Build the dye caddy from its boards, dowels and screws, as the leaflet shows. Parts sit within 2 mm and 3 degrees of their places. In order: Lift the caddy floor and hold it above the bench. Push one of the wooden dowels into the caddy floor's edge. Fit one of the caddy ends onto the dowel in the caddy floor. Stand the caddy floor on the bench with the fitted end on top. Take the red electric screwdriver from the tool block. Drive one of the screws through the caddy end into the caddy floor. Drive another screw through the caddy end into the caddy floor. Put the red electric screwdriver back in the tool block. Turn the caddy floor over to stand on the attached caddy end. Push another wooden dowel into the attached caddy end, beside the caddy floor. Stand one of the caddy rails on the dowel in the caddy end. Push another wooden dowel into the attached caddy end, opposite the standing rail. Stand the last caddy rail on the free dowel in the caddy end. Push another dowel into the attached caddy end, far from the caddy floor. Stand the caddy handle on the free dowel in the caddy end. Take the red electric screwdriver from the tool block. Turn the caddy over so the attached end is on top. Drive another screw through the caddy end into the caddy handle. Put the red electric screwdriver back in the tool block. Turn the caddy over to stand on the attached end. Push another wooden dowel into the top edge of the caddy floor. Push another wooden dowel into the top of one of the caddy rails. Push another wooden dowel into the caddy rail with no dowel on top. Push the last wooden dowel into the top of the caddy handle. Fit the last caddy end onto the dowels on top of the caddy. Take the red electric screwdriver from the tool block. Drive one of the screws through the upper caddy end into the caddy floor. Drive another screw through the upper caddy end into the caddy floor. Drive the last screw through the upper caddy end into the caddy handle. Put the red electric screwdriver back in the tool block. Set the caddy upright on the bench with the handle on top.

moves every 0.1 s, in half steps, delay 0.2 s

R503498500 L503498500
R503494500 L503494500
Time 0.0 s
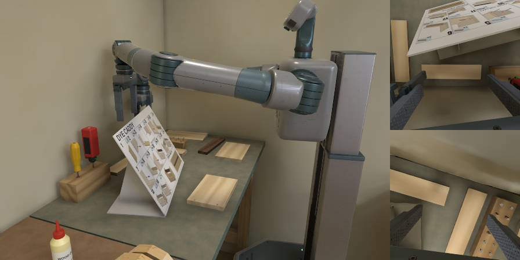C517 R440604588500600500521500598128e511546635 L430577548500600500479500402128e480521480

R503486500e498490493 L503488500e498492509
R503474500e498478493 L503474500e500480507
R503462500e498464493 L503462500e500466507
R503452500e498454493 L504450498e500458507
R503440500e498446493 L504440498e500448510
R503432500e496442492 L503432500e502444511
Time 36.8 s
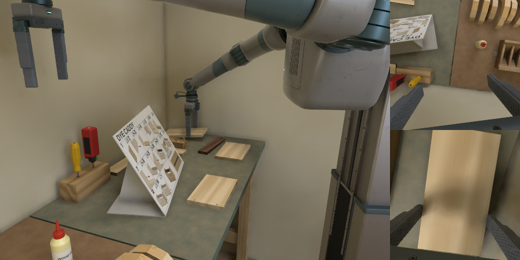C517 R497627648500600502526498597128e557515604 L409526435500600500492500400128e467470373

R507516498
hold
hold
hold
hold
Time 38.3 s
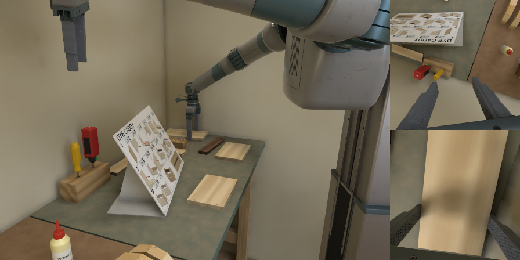C517 R498630649501600500527500596128e555518603 L427515448488597523508524403053e470468356

R495354464494492498500 L640472590549476504500
R492350437486488495500 L632480584550476503500
R485356409482484494500 L606492569546480502500
R481368388479482494500 L579504552538484499500
R477380373479480494500 L547514530527490498500
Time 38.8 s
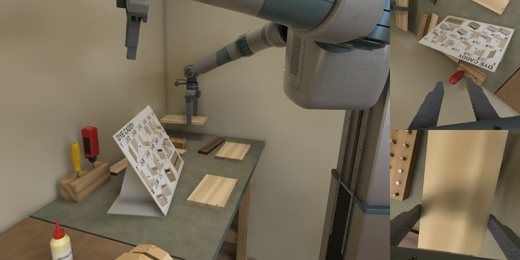C517 R497605644502600497523502597128e565503608 L457508468475582551523556421046e472470350

R477390363479482494500 L528518516517496498500
R475398356479482494500 L514514505
R474402351478482496500 L507508500503500500500
R474408348478482496500
R474412348478484496500e464492495
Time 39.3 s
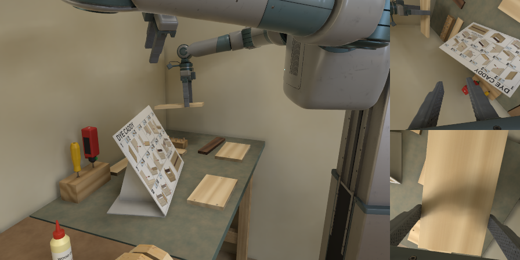C517 R492580618508598484510515598128e569496610 L467511475471571564529570435046e471478350

R473414345478484496500 L504498498
R472416344478484496500
R471422341478484499500
R471428338478484499500
R472436334478484499500
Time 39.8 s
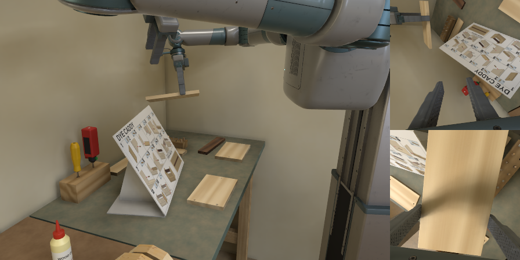C517 R486561585514595471499530595128e563494609 L468511476471571564530570435046e471478350

R471440331476484499500e418504476
R470442330476484499500
R470442333474484501500
R470438333474484501500
R472436334472484501500
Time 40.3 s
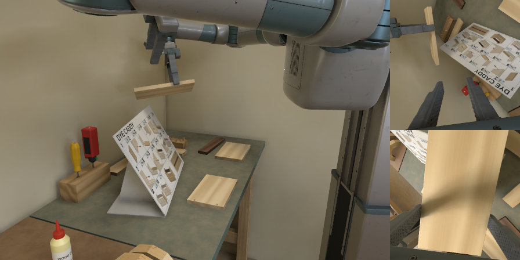C517 R480548551520589458488544589128e548495605 L468511475471571564530570435046e471478350

R472432337472482501500
R475430344470482503500e405504447
R479440362472484504500 Le501494498
R482456384473486502500
R488482416479490502500
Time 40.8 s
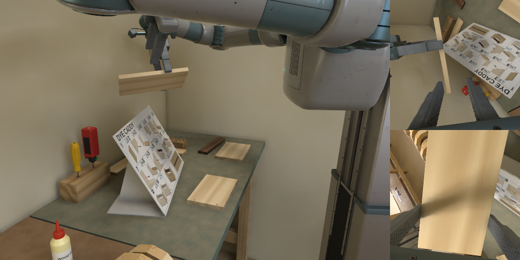C517 R473535516526580445477560576128e528497595 L468511475471571564530570435046e471478351

R494500445484494501500
R499506472
R500502487496498502500
R501498496
R502498497499500502500
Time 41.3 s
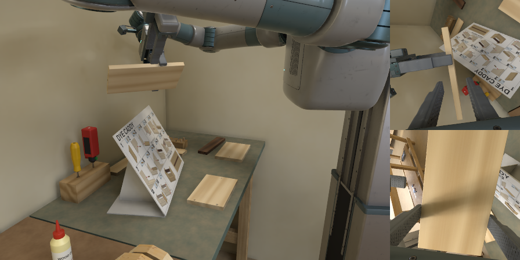C517 R470531498530571436471570565128e519500589 L468511475471571564529570435046e471477350

hold
hold
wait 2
L504498495
R504498498 L505496494
hold
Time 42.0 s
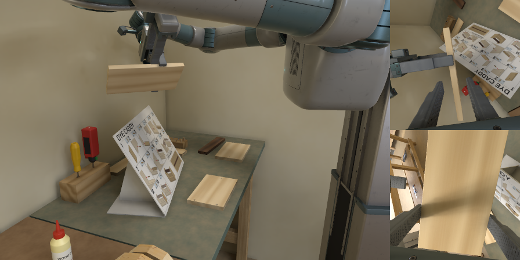C517 R470531498529571436471570565128e519500589 L468511475471571564530570435046e471477350

hold
hold
hold
L498510509502500501500
L492524524
L482546544
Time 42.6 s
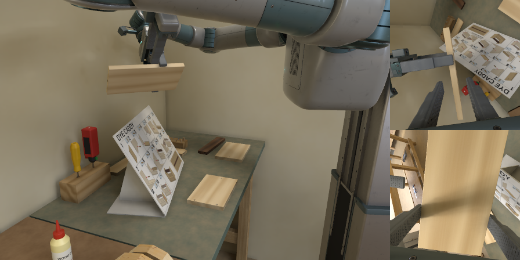C517 R470532498529571436471570565128e519500589 L468511475471571564529570435046e471476350

L472562561
R503496500 L469574572
L469576572502500501500
R503496500499500502500 L475568564
L479560552e492546547
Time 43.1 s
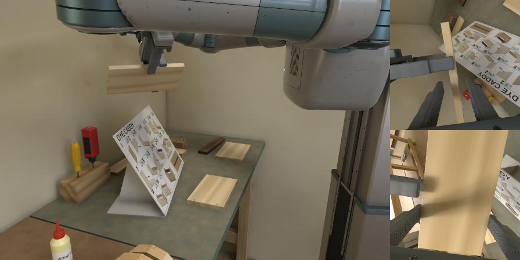C517 R470532498529571436471570565128e519500589 L463521485471571564529571436046e468485359

L486544539
L488532529
L492524521
R502496497 L494520518
L497512510
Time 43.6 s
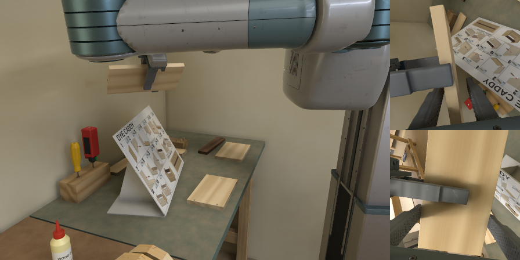C517 R470531498529571436471570565128e519500589 L458534497471570565529571436046e466494370

hold
hold
L502498497
L502498497500500500460
L502498497500500500460
L502498497500500500460
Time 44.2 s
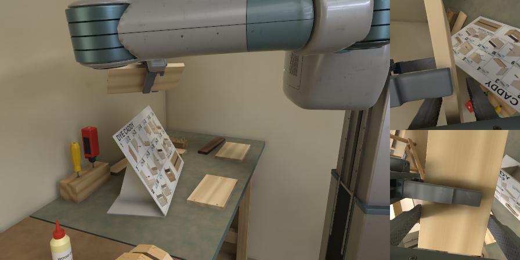C517 R470531498529571436471570565128e519500589 L457537500471570565529571436046e466496372

hold
hold
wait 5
R501496498500500500510
hold
hold
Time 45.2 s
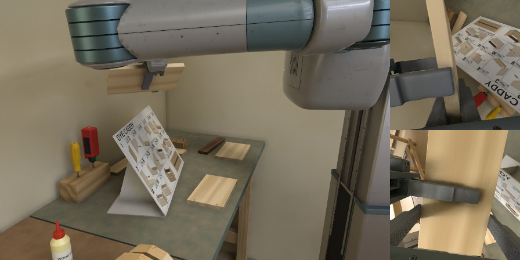C517 R470532498529571436471570565128e519500589 L457537500471570565530571436015e466497372

hold
R502494501
R500486507
R496478515
R492470521
R487460530
R482446541
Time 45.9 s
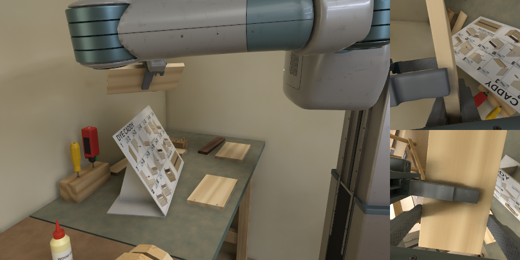C517 R470530499529571436471570565128e519500589 L457537500471570565530571436015e466496372

R482446544
R485454536
R490470523 L502492497502500501500
L505484494501502506500
L509482484499502514500
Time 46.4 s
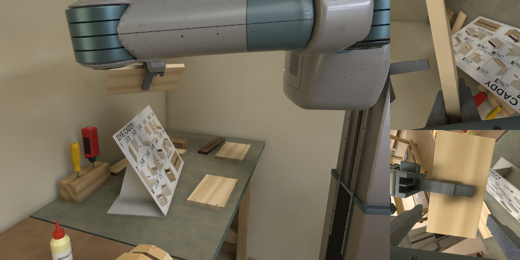C517 R466521508529571436471571564128e519496590 L457537500471570565529571436015e466497372

R502496497 L513484472498504526500
L521504458496504539500e504508478
L529528442493506552500e507528470
L541554426491506558500e512556464
L546574412487506560500e518578463
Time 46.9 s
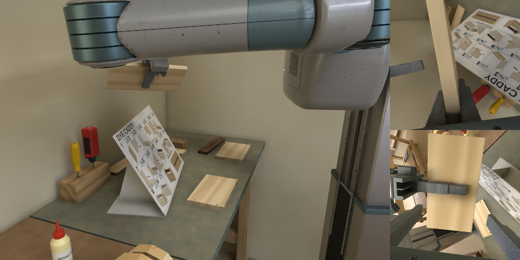C517 R465519509529571436471571564128e519495589 L458535496462566565518574435015e466496369

R502498497 L552580404484504561500e522590467
L555582396482502561500e529598472
L559582394479498562500e531604476
R504498498 L561582391477496560500e537606480
L561580391476494559500e545608484
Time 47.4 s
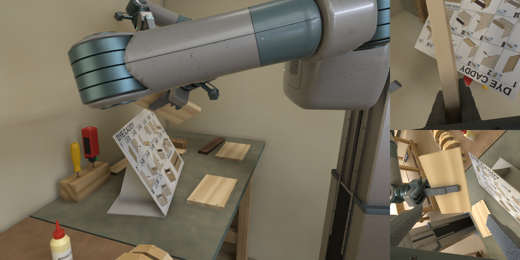C517 R465519509529571436471571564128e519495589 L468551477438549561482567428015e470513362

L560582393473492560500e569632464
L558586396471488558500e605660436
L557590398470486557500e640666413
L552592404469484554500e657650407
L545596416469484552500e657622417
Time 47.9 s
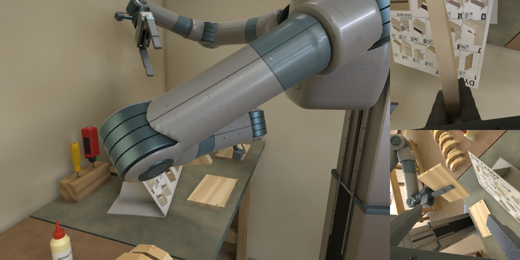C517 R465519509529571436471571564128e519495590 L480569455418526551460539417015e483540355

L536594435473484542500e643596439
L526590455479488534500e616572462
L518576473486492522500e576546485
L508560486492496511500
L505538494
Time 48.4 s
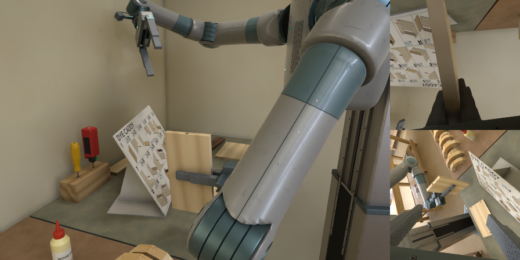C517 R465519509529571436471570565128e519495589 L489590438407503537463505407015e515567339

hold
hold
hold
hold
hold
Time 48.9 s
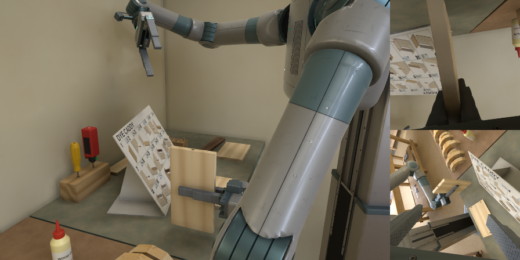C517 R465519509529571436471571565128e518495589 L490599436407500536464500407015e521571339

hold
L500498500
hold
hold
L501496498
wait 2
L501498498
L501500498
L501504498
L503506500
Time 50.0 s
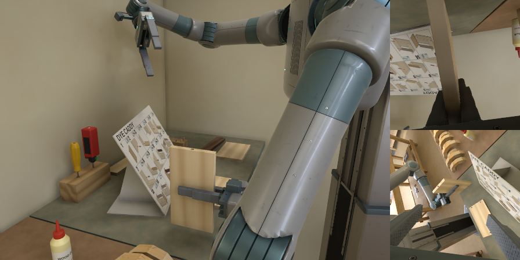C517 R465519509529571436471571565128e518495589 L490599436407500536464500407015e521571339

L503508500
L501510498500498500500
L502510497
L502510497
L504508498
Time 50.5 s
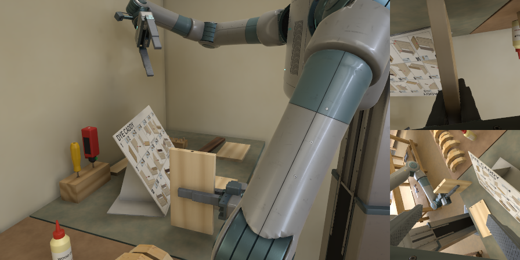C517 R465519509529571436471571565128e518495589 L490601436407500535465500407015e521572339

L503506500
L501504498
L501504498
hold
L503504500
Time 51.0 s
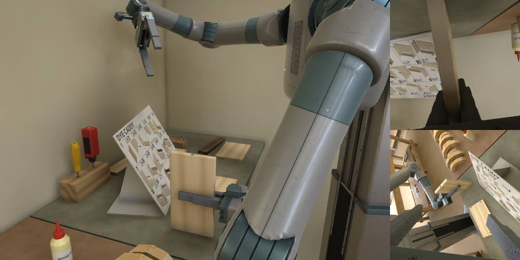C517 R465519509529571436471571565128e518495589 L490603436406500535465500406015e522572340

hold
L501504498
L502498497
hold
hold
hold
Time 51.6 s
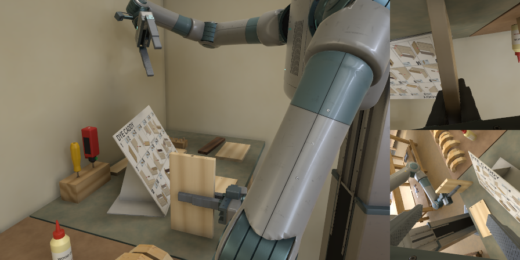C517 R465519509529571436471571565128e518495589 L490604436406500535465500406015e523573340

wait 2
R503492502500498503500
R506486509501494508500
R507488520502484517500
R510498533504476525500
R512526554505466534500
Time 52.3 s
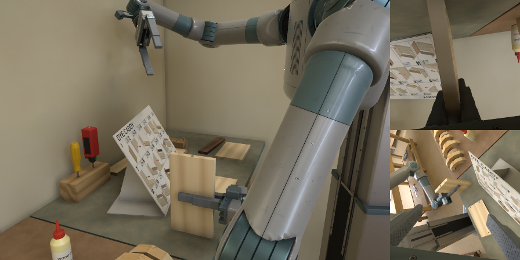C517 R465518510529572437467569564128e519494590 L490604436406500535465500406015e523573340

R515556574504458541460
R521584593506450545460
R523600607508446546460
R525606616510444543460e568526536
R525606621512444541460e571518536 L501498498500500500500
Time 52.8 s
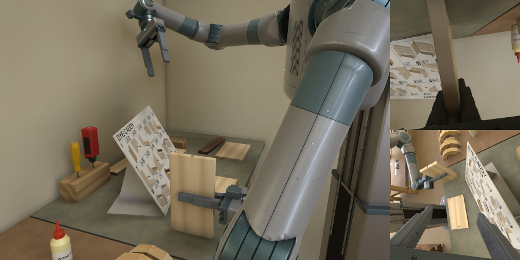C517 R468528525524581447432553551077e525497594 L490604436406500535465500406015e523573340

R528602623511444538468
R527600625512442537500
R527598628514442535500
R525598626515440534500
R527598625517440530500
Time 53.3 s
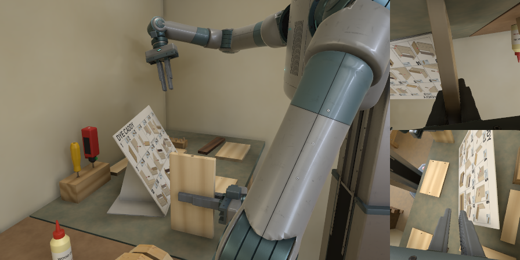C517 R473551552517591462405526518016e541501602 L490604436406500535465500406015e523573340

R526600622517440528500
R524604618518438526500
R524610615519438524500
R521616608520438523500
R520620600520438520500e526510505
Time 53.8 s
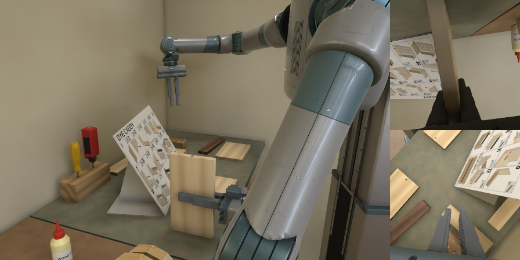C517 R479574580510597480403505475016e555503606 L490604436406500535465500406015e523573340

R517622585520440517500
R512620567519446514500
R509614544514460511500
R505602526510472507500
R503576512506486505500
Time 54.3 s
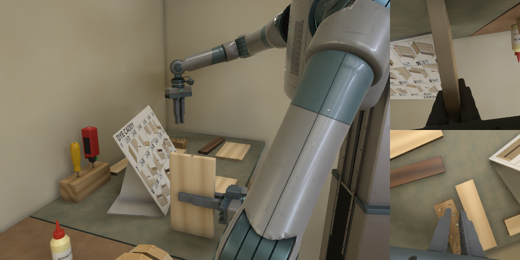C517 R482601600503600496423499436016e561506607 L490604436406500535465500406015e523572340

R501552506
R501526498
hold
hold
hold
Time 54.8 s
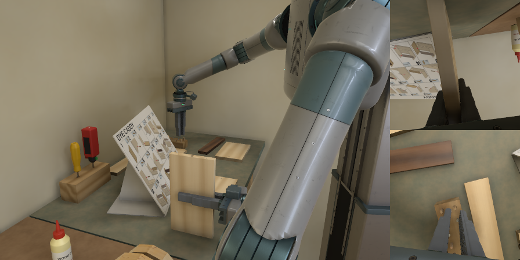C517 R483616603500600500429500429016e560512605 L490604436406500535465500406015e523572340

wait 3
R501496498
R500496500500498500500
hold
R501496498
hold
hold
R505506496
R509516494
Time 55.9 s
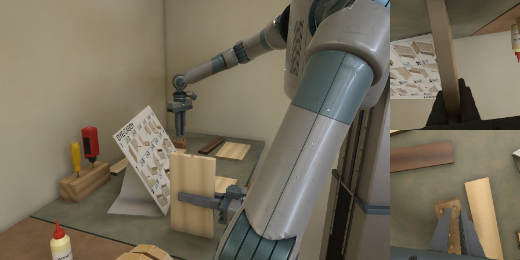C517 R482616603500600500430500429016e560512605 L490604436406500535465500406015e523573340

R512526494
R509530494
R506528495
R504522495
R502512497
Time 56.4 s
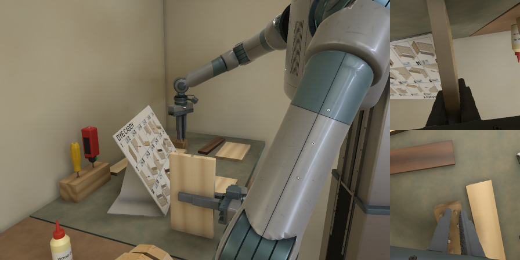C517 R484620602500600500430500429016e560514605 L490604436406500535465500406015e523573340

hold
hold
hold
R501498498500502500483
hold
hold
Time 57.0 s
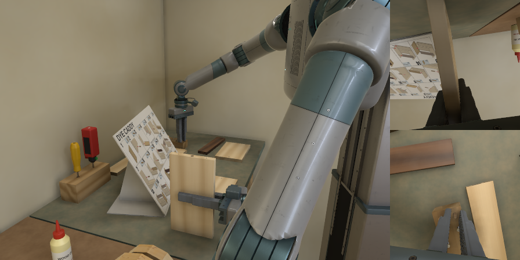C517 R484623602500600500430500429016e559516604 L490604436406500535465500406015e523573340

hold
hold
hold
hold
hold
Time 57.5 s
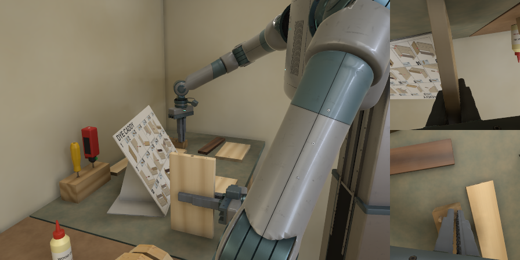C517 R484623602501600500429500429006e559516604 L490604436406500535465500406015e523573340

R501482498
R501464498
R501434498
R503416492500498500500
R505410484500492500500
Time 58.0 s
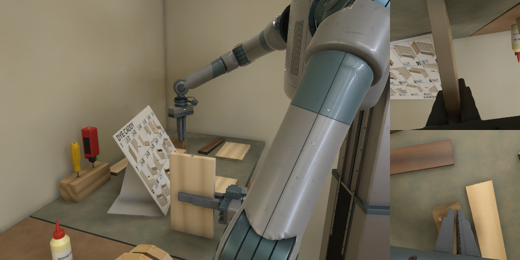C517 R484621602500600500429500429006e560515605 L490604436406500535465500406015e523573340

R506416469500484500500
R508422443500472500500
R508424416500460500500
R512426387500450500500
R512430367500446500500e481486498
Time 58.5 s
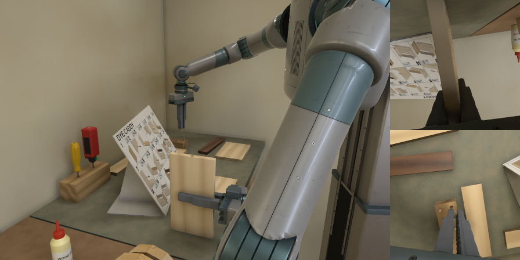C517 R484603598500600500436500423006e564507607 L490604436406500535465500406015e523573340

R516438352498446499500e469496494
R515442346498448499500
R515448344498450499500
R515450344498452499500
R515452344498454499500
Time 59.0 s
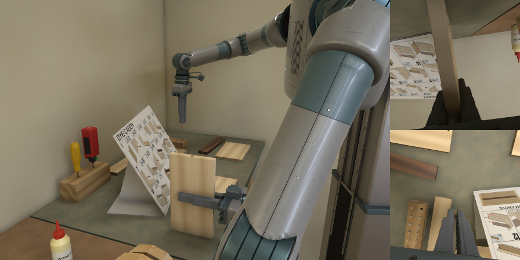C517 R487589569499600501470500405006e561505607 L490604436406500535465500406015e523572340

R516454342500456497500
R516456342500458497500
R516458342498458499500
R516458342498458499500
R516458342500456500500
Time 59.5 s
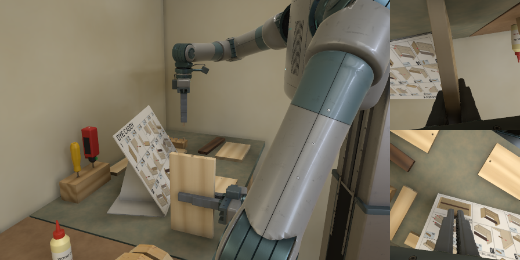C517 R489579535500600501504501400006e543511601 L490604436406500535465500406015e523573340

R516458342500456500500e360514400
R516458342500456500500e357484391
R516456342498456499500e361470379
R516454342498456499500e365446369
R517454343498456499500e377448358
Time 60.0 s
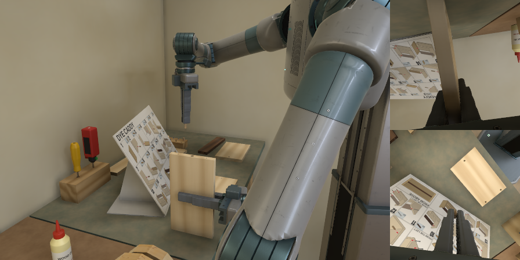C517 R492570501500600501537501407006e514515581 L490604436406500535465500406015e523573340

R518452346498454499500e391448349
R518452346498452499500e405432344
R516454345498450499500e420436340
R517458348499446502500e436450342
R516466355497444500500e454472351
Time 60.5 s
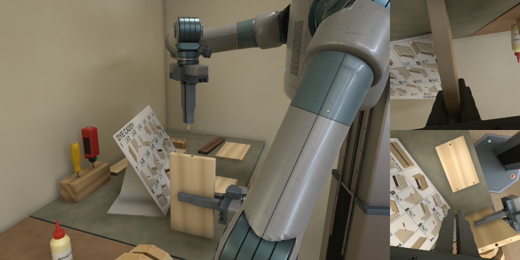C517 R495560467500600501566500425006e487504549 L490604436406500535465500406015e523573340

R514480381497448500500
R510496410498454499500
R508510443497468500500
R505516466499480502500
R504514485
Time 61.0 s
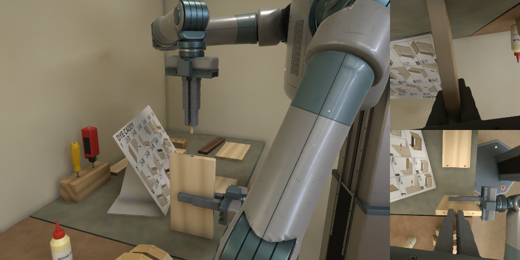C517 R498554437500600501590500457006e476496518 L490604436406500535465500406015e523572340

hold
hold
hold
R503498502
hold
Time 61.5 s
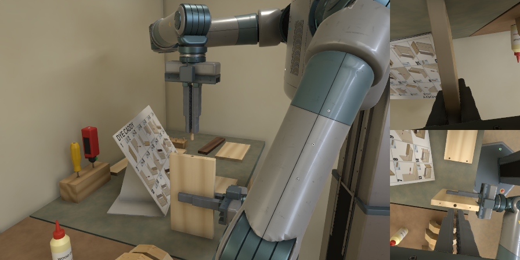C517 R498557433500600500594500465006e476497513 L490604436406500535465500406015e523572340

R505498504
R504500505
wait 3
R503512502
R502524501
R502536501499502502500
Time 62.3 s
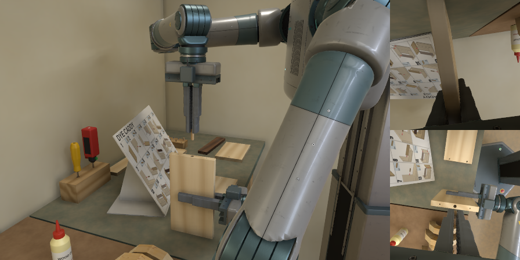C517 R498557433500600500594500465006e476498514 L490604436406500535465500406015e523572340

R502538501
R504538501
R504534501
R502528501
R502522501
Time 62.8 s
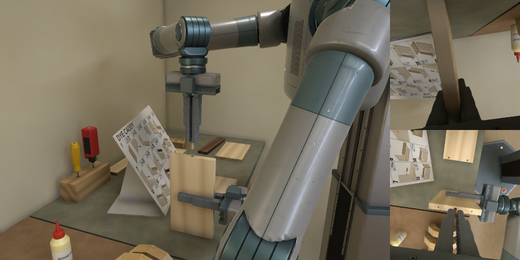C517 R498564433499600500593501464006e476503514 L490604436406500535465500406015e523572340

R502518501
R503514502
R503510502
hold
hold
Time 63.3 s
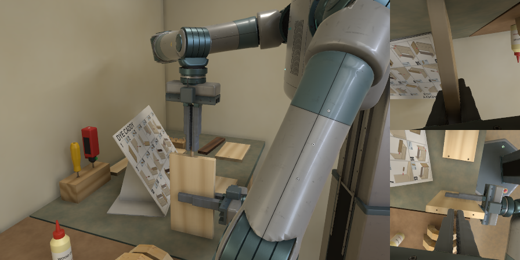C517 R498569433499600500593501464006e477506514 L490604436406500535465500406015e523572340

hold
R503510502
R503516502
R503512502
R502502501500500500511
R502498501
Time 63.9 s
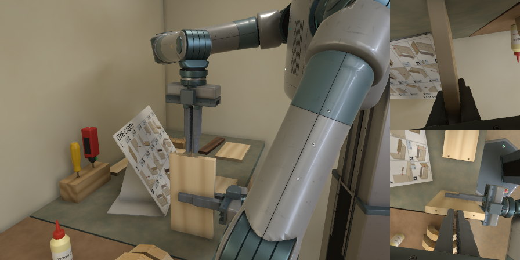C517 R498571433499600500593501464006e477507515 L490604436406500535465500406015e523572340

hold
hold
R503496502
R503488502
R503480502498498499500
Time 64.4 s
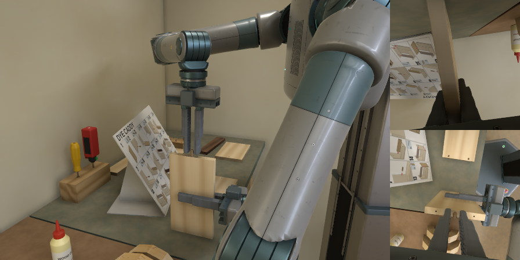C517 R498571433499600500593501464017e477507514 L490604436406500535465500406015e523572340

R502474501
R502476501501498498500
R502484501501500498500
hold
hold
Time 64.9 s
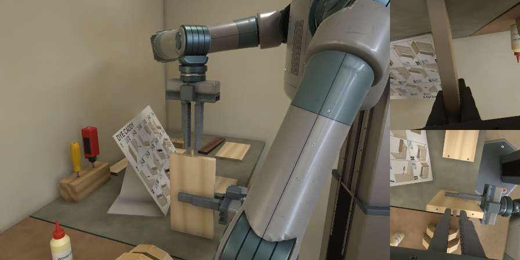C517 R498567433500600500594500465017e477505515 L490604436406500535465500406015e523572340

R503498502500500500483
hold
hold
hold
hold
